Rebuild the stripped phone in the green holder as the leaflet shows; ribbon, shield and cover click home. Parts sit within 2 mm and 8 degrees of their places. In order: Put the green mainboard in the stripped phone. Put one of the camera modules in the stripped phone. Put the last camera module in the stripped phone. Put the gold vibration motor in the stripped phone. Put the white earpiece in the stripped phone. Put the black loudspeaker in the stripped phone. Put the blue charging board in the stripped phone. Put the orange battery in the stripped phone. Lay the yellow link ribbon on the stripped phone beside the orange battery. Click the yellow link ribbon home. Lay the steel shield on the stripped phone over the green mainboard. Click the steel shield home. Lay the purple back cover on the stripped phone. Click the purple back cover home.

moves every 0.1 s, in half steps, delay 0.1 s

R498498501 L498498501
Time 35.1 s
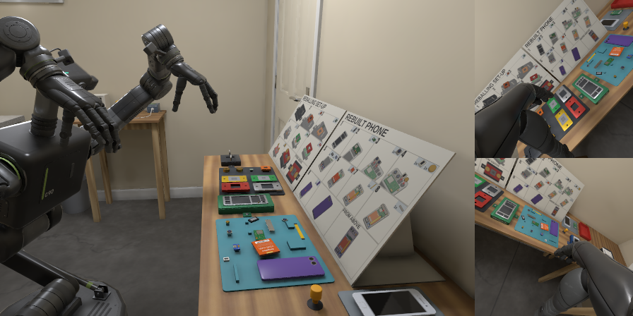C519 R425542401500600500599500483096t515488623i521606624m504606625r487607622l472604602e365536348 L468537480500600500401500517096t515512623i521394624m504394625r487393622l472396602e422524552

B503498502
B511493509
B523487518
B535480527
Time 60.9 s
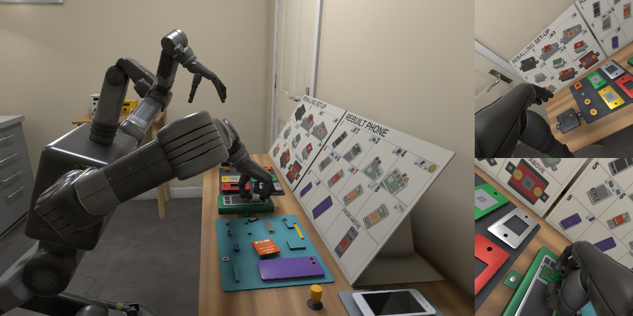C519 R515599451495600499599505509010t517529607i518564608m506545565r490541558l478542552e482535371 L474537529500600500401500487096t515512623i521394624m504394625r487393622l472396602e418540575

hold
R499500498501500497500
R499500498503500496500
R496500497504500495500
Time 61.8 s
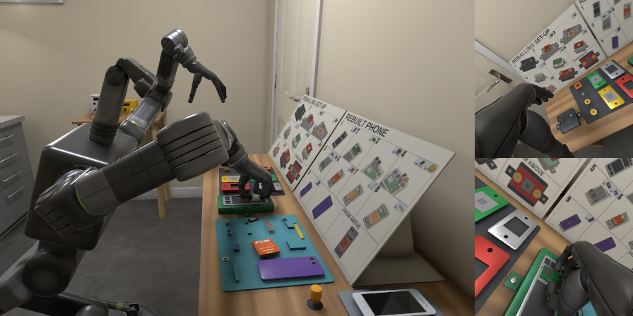C519 R515600451497600501600503509010t517529607i518564608m506545565r490541558l478542552e482535370 L474537529500600500401500487096t515512623i521394624m504394625r487393622l472396602e418540575

R499498498t500499500i500501500r500499500
Rt500498500i500502500r500499500
Rt500497500i500503500
Rt500498500
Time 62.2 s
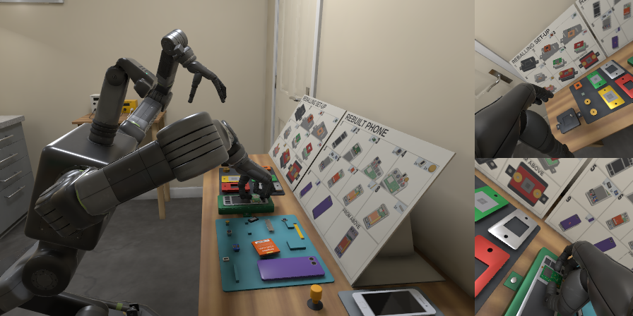C519 R515600451497600501600503509012t517528607i518565608m506545565r490541558l478542552e482535370 L474537529500600500401500487096t515512623i521394624m504394625r487393622l472396602e418540575

hold
Ri500501500m500500501r500500501l500500501
hold
R499496498
R499490498e495490503
R498480496501500497500m500499502r500500502l500499501e491486500
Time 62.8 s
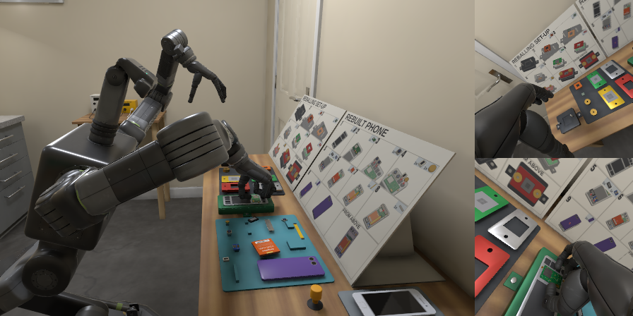C519 R515599451497600501600503509015t517526607i518567608m506545566r490541559l478541553e482535370 L474537529500600500401500487096t515512623i521394624m504394625r487393622l472396602e418540575

R503470489500494496500m500499505r500499503l500500502
R515464473500480496500m500500506r500498503l501498505
R532466455500464496500m500500506r500498503l500499503
R547480436499448498500t500501500r500500502
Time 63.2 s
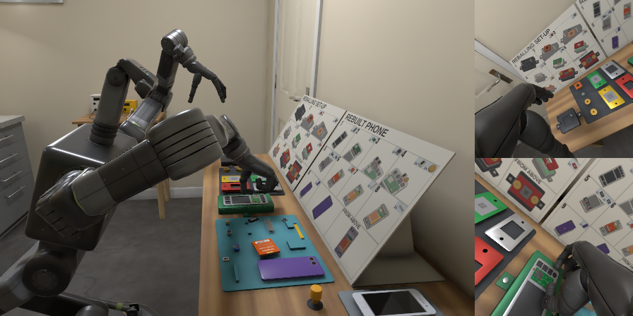C519 R517594448500600500598500518014t517526607i518567608m506544571r490539562l479540556e480533367 L474537529500600500401500487096t515512623i521394624m504394625r487393622l472396602e418541575

R556494424500436500500r500500502l500500502
R558502418500432500500m500500501
R553512426502438499500r500500502
R539528447501454497500l500500501
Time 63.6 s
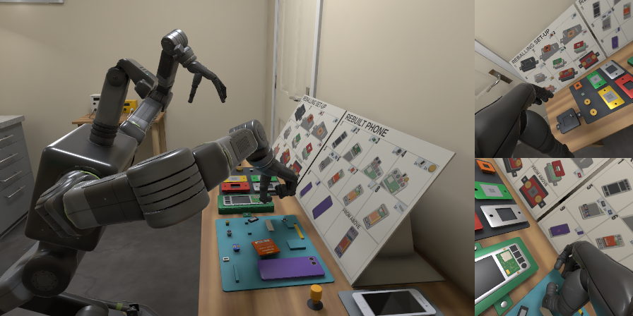C519 R529593434500600500582500557013t517527607i518567608m506544574r490539564l478540558e476544349 L474537529500600500401500487096t515512623i521394624m504394625r487393622l472396602e418541575

R521538468499472498500r500501501e498534480
R508536486r500501501e501516493
R500524496500496500500l501499501
hold
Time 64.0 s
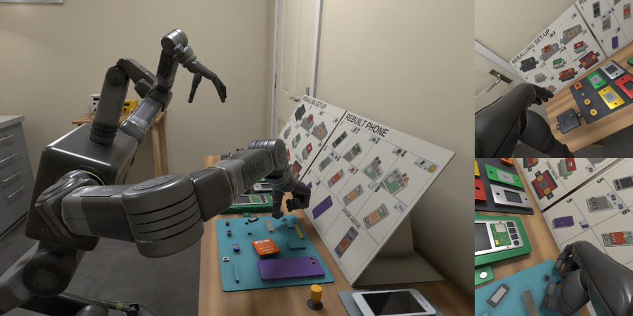C519 R533600428500600500571500570013t517527607i518567608m506544574r490540566l478540559e475551343 L474537529500600500401500487096t515512623i521394624m504394625r487393622l472396602e418541575

R499502498
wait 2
Rt500502500i500498500
R497502499t500502499i500498499
R497508499t500501500i500499500
R497510499t500503499i500497499
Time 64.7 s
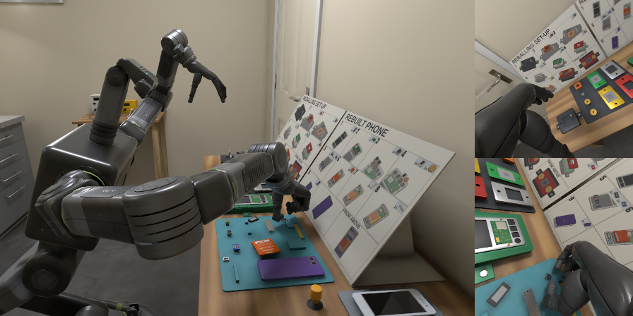C519 R533601428500600500571500571011t517529606i518566607m506544574r490540566l479539560e475552343 L474537529500600500401500487096t515512623i521394624m504394625r487393622l472396602e418541575

R497510499t501512495i502488495m500500498r500500498l500500498
R497508499t500502500i500497500m500500501r499500500l500501500
R497508499t501507497i501493497m500500499r500500499l500500499
Rt500496502i499504503m500500501r500500501l500500501
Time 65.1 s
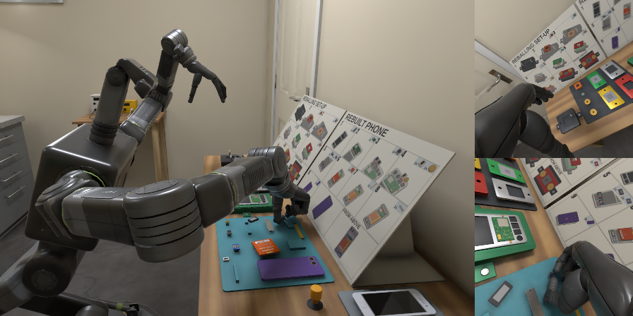C519 R533604428500600500571500571000t518536604i519558605m506544573r490540565l479539559e476553343 L474537529500600500401500487096t515512623i521394624m504394625r487393622l472396602e418541575

hold
Rt499495503i499505503
Rt499496502
Ri500501500
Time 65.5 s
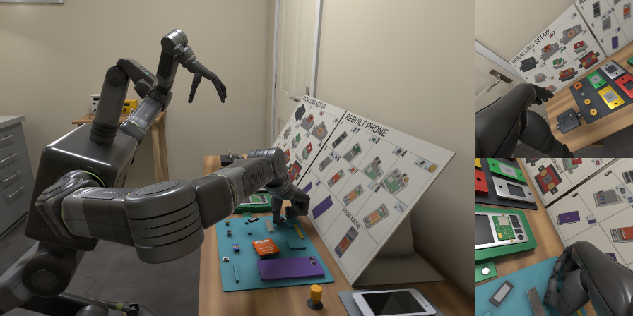C519 R533604428500600500571500571005t518533606i518562608m507544574r490540566l479539560e476553343 L474537529500600500401500487096t515512623i521394624m504394625r487393622l472396602e418541575

Rt500503500i500497500
Rt500505500i500495500
hold
Ri501495500
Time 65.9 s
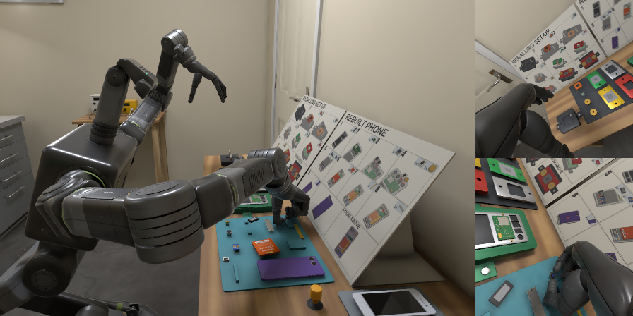C519 R533604428500600500571500571004t517533607i518560608m507544574r490540566l479539560e476553343 L474537529500600500401500487096t515512623i521394624m504394625r487393622l472396602e418541575

Rt500500499i501495500
Rt500499499i500498499
Rt501501498i501497497m500500497r500500497l500500497
Ri500498497l501500497
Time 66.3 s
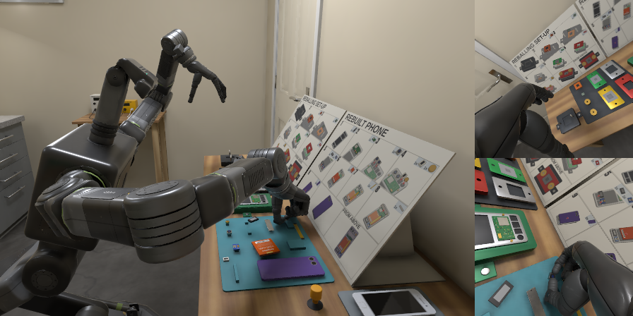C519 R533604428500600500571500571001t517534606i519557609m507544574r490540566l479539560e476553343 L474537529500600500401500487096t515512623i521394624m504394625r487393622l472396602e418541575

Rt501505498i501496498m500500497r500500497
Rm500500497r500500497l501501497
Rm500500497r500500497
Rm500500497
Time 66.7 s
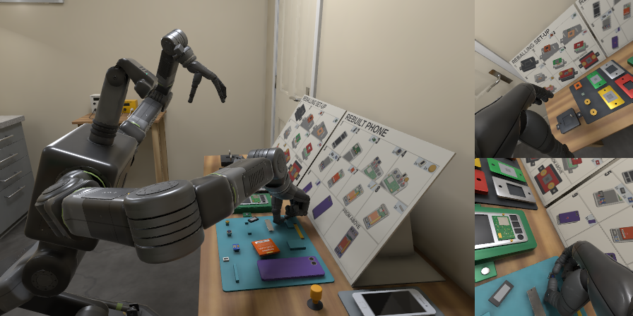C519 R533604428500600500571500571001t518534606i519557608m507544570r490540562l479539556e476553343 L474537529500600500401500487096t515512623i521394624m504394625r487393622l472396602e418541575

Rm500500497r500501497l500500498
hold
R500492500m500500497l500501498
R500478500
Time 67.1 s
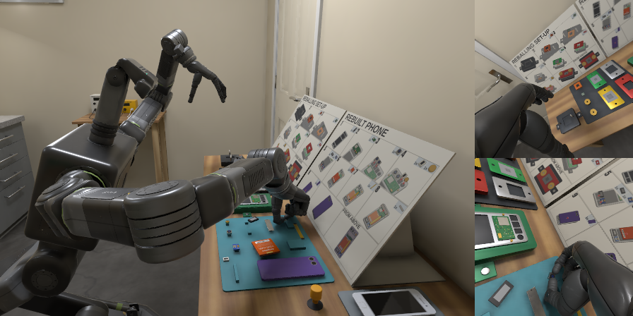C519 R533604428500600500571500571001t518534606i519557608m507544566r491541559l479540553e476553343 L474537529500600500401500487096t515512623i521394624m504394625r487393622l472396602e418541575

R495458507499504498500m500501498r499501499l500501499
R487442518499514494500
R478444539497530490500
R468462563497546486500
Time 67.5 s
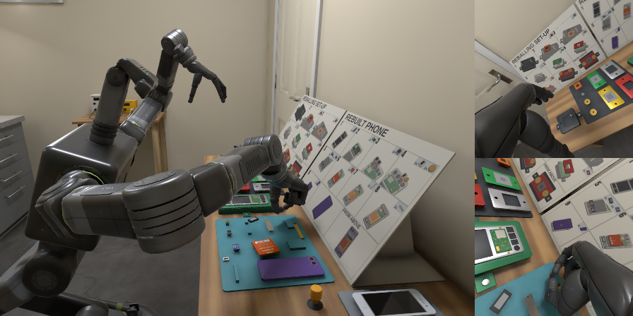C519 R532596430502600500575498566002t518534606i519557608m507545564r490541558l478541552e475550344 L474537529500600500401500487096t515512623i521394624m504394625r487393622l472396602e418541575

R460482581495560482500e524426590
R458494589493566479500
R461500587491566480500
R464508576493558483500
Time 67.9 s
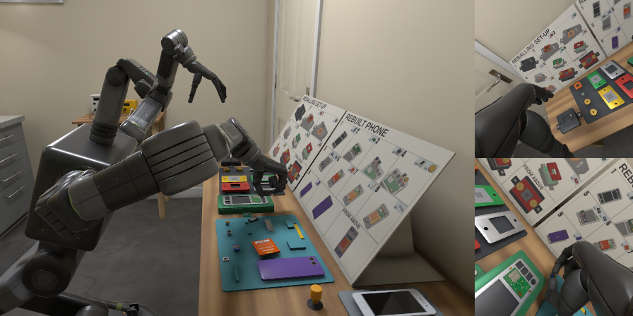C519 R525593446513599492594490532002t518534606i519557608m507545564r490541558l478541552e479536360 L474537529500600500401500487096t515512623i521394624m504394625r487393622l472396602e418541575

R473518556493544488500
R484524529496526493500
R493522508
R497512499
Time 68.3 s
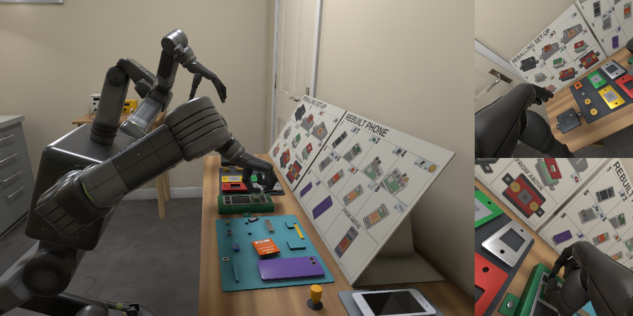C519 R520597455518597484598483507002t518534606i519557608m507545564r490541558l478541552e483531384 L474537530500600500401500487096t515512623i521394624m504394625r487393622l472396602e418541575

R497504499500500500500
hold
hold
hold
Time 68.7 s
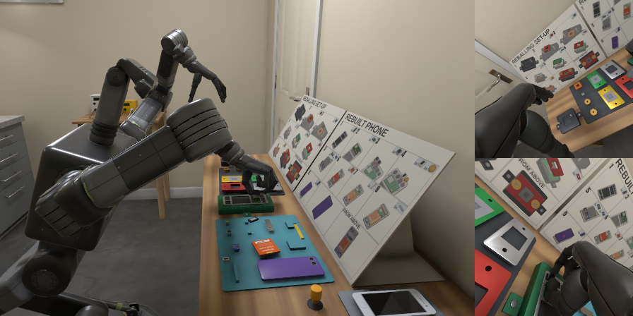C519 R520598455518597484598483506002t518534606i519557608m507545564r490541558l478541552e483532385 L474537529500600500401500487096t515512623i521394624m504394625r487393622l472396602e418541575

R499498498500502500500
R499500498
R499504498499502498500
R499506498
R497504499
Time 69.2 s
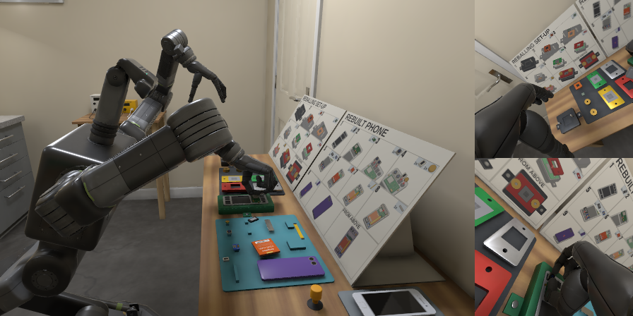C519 R520598456518597484598483505002t518534606i519557608m507545564r490541558l478541552e484532386 L474537529500600500401500487096t515512623i521394624m504394625r487393622l472396602e418541575

R496500500501500502500
R496500500503500505500
R497500499508500510500
R501500497519498519500
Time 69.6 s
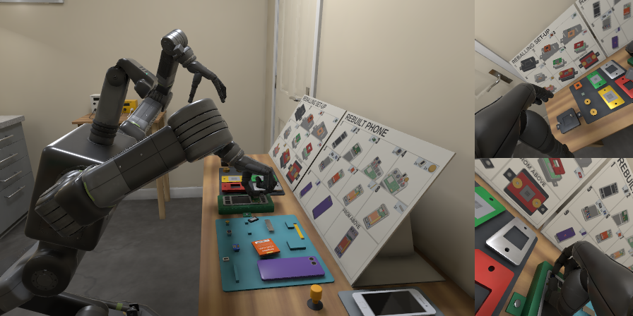C519 R520599456517597484599484505002t517534606i519557608m507545564r490541558l478541552e484532386 L474537529500600500401500487096t515512623i521394624m504394625r487393622l472396602e418541575

R502500495530498529500
R502498495524498523500
R501498497513498511500
hold
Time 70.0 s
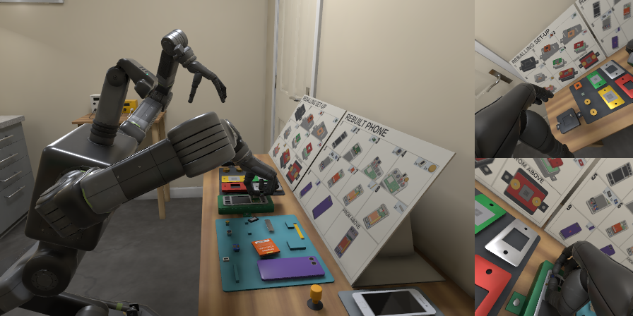C519 R520600456501600499600499505002t517534606i519557608m507545564r490541558l478541552e485537377 L474537529500600500401500487096t515512623i521394624m504394625r487393622l472396602e418541575

hold
hold
Rt500502499i500497499
Rt500501500i500499500
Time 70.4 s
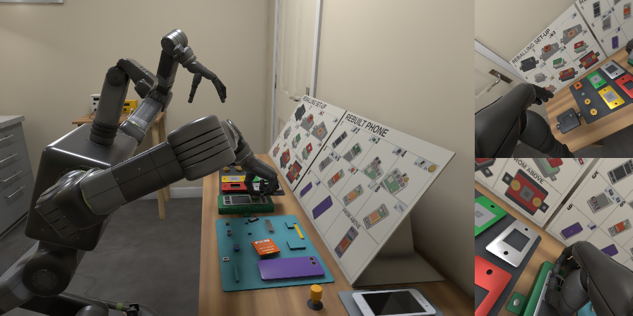C519 R520600456500600500600500506002t518534606i519557608m507545564r490541558l478541552e485537376 L474537529500600500401500487096t515512623i521394624m504394625r487393622l472396602e418541575

Rt500499500i500501500
Rt500498500i500502500
Rt500497500i500503500
Rt500499500i499504500m500499504r500500502l500499502
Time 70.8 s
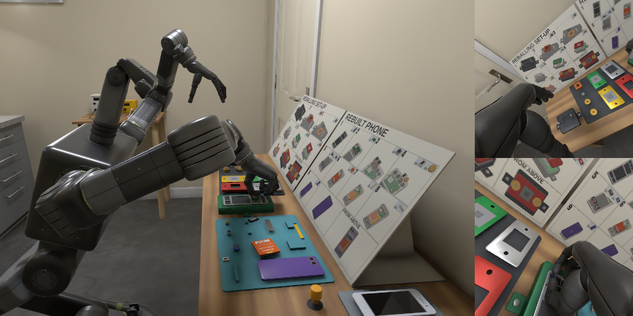C519 R520600456500600500600500506003t517534606i519558608m507545564r490541558l478541552e485537376 L474537529500600500401500487096t515512623i521394624m504394625r487393622l472396602e418541575

Rm500499507r500500504l501498503
Rm500499507r500499503l501498503
Rm500500506r500500502l501498503
R496496497m500500502r500500502
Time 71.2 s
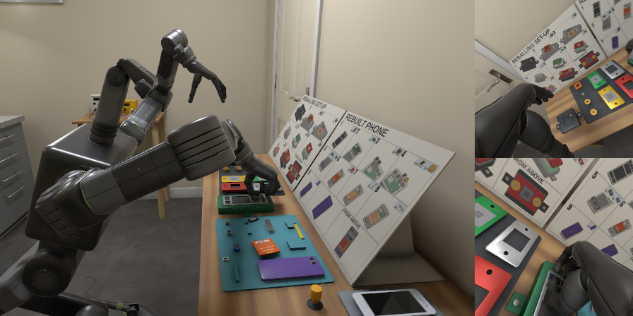C519 R520600456500600500600500506005t517533606i518562608m507543570r490541561l479539555e485537376 L474537529500600500401500487096t515512623i521394624m504394625r487393622l472396602e418541575

R496492497m500500502r500500502l500500502
R499486498m500500502r500500502l500500502
R499486498r500500502
Rr500500502l500500502
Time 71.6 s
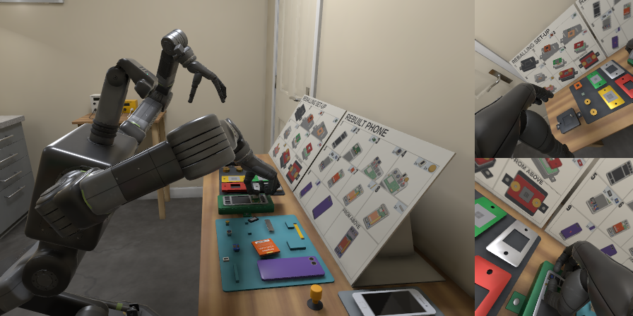C519 R520598456500600500600500506005t517533606i518562608m507543573r490541563l479539558e485537376 L474537529500600500401500487096t515512623i521394624m504394625r487393622l472396602e418541575

Rr500500502
hold
hold
R498484496t500499500i500501499
R495470491
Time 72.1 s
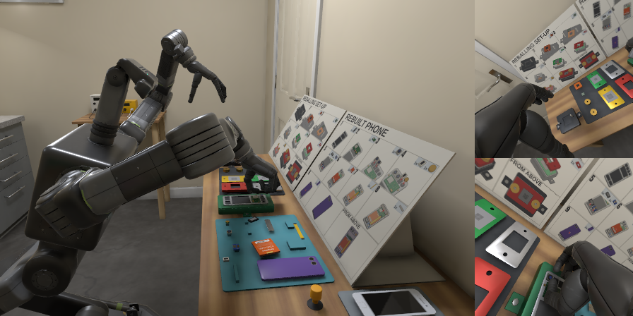C519 R520598456500600500600500506005t517532606i518562608m507543574r490541565l478539559e485536376 L474537529500600500401500487096t515512623i521394624m504394625r487393622l472396602e418541575

R483468468e482482471
R467478440500498500500
R455488413500496500500
R447494399500496500500
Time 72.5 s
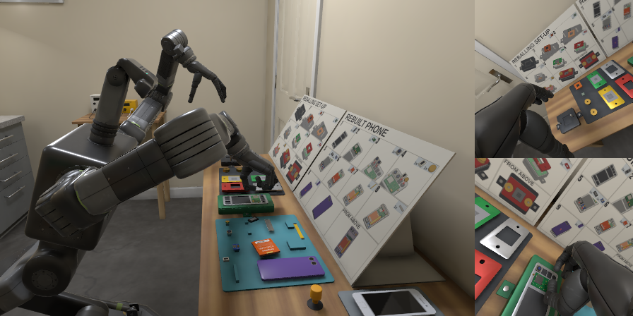C519 R516593448500600500600500506006t517532606i518563607m507543574r490541565l478539559e481534370 L474537529500600500401500487096t515512623i521394624m504394625r487393622l472396602e418540575

R446498397500496500500
R445498395498496501500
R446498397498496501500e434524397
R445500400498496501500e427530401
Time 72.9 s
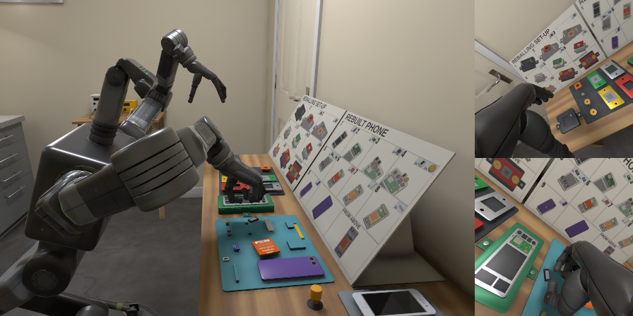C519 R506593428500600500600500509006t517532606i518563607m507543574r490541565l478539559e472537349 L474537529500600500401500487096t515512623i521394624m504394625r487393622l472396602e418541575

R451512410500496500500e430542410
R461524428e445546432
R477530458498498501500
R490530482498498501500
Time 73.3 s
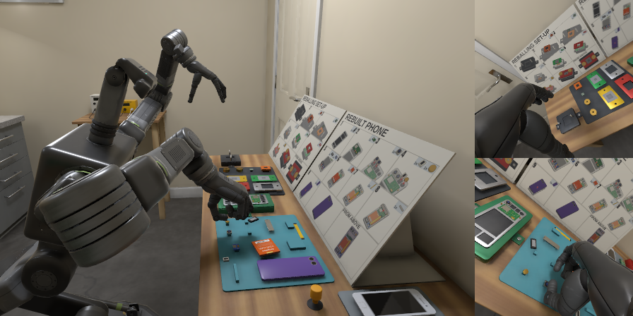C519 R497596411501600501599499511006t517532606i518563607m507543574r490541565l478539559e459544330 L474537529500600500401500487096t515512623i521394624m504394625r487393622l472396602e418541575

R496520497
hold
hold
hold
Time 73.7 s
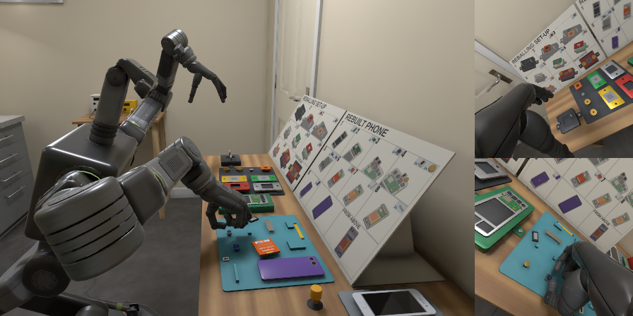C519 R497599410500600500599500512006t517532606i518563607m507543574r490541565l478539559e458548328 L474537529500600500401500487096t515512623i521394624m504394625r487393622l472396602e418541575

R499498498
hold
R499504498
R497508499
R497510499
R498508501
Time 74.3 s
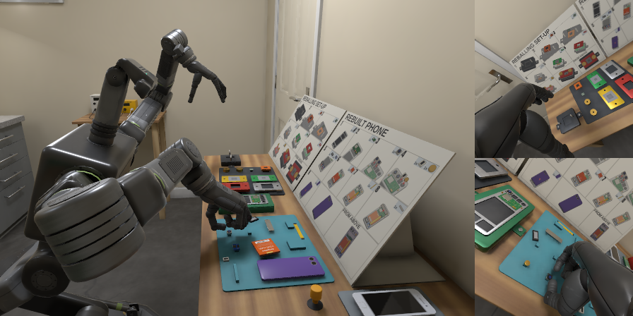C519 R496600410500600500599500512006t517532606i518563607m507543574r490541565l478539559e458548328 L474537529500600500401500487096t515512623i521394624m504394625r487393622l472396602e418541575

R498508501
R497506499
R499504498
hold
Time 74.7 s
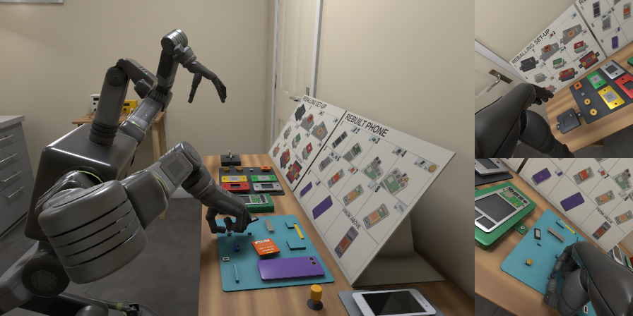C519 R496602410500600500599500512006t517532606i518563607m507543574r490541565l478539559e459549328 L474537529500600500401500487096t515512623i521394624m504394625r487393622l472396602e418541575

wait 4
R498496501
hold
hold
R497498499
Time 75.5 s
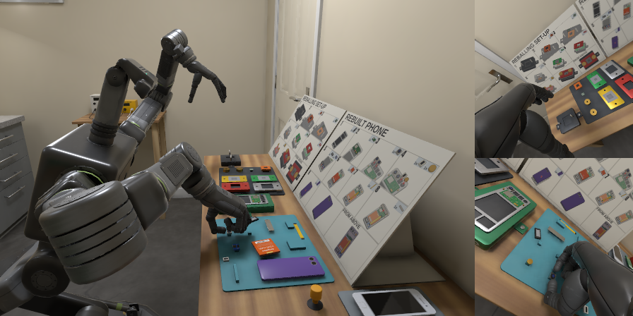C519 R496602410500600500599500512006t517532606i518563607m507543574r490541565l478539559e459549328 L474537529500600500401500487096t515512623i521394624m504394625r487393622l472396602e418541575

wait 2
Rt500505500i500496500
hold
Ri500496500
Ri500495500
Rt500497500i500499500
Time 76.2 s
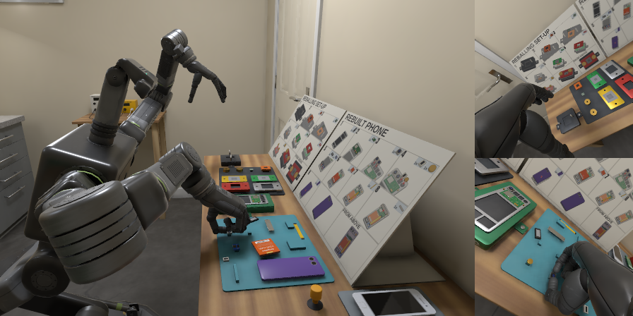C519 R496602410500600500599500512001t517536606i518559608m507543574r490541565l478539559e459549328 L474537529500600500401500487096t515512623i521394624m504394625r487393622l472396602e418541575

Rt500499499i500498499m500500499l501501499
Rt501502498i501498498m500500497r500500497l501500497
Rt501504498i501496498l501500497
Rm500500497r500500497l501500497
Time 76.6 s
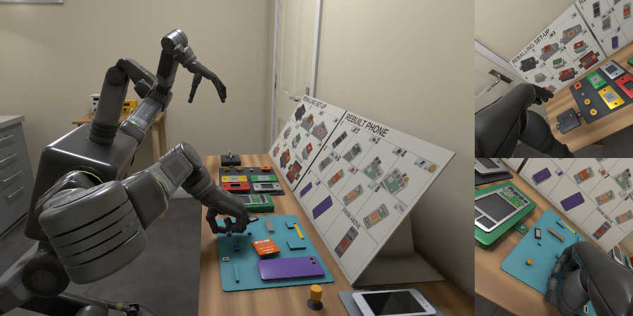C519 R496602410500600500599500512001t517535606i518558607m507543573r490541565l479539559e459549328 L474537529500600500401500487096t515512623i521394624m504394625r487393622l472396602e418541575

Rt500503499m500500497r500500497l501500497
Rm500500497
Rm500500497r500500497l500500498
Rm500500497r500501497l500501498
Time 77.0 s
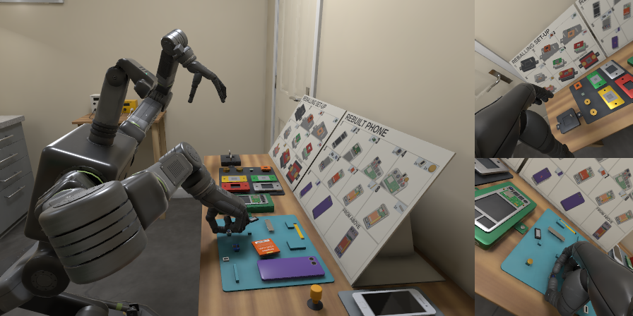C519 R496602410500600500599500512001t518535606i519558607m507544569r490541561l479539555e459549328 L474537529500600500401500487096t515512623i521394624m504394625r487393622l472396602e418541575

hold
Rm500500497l500501499
R498496501
R498486501
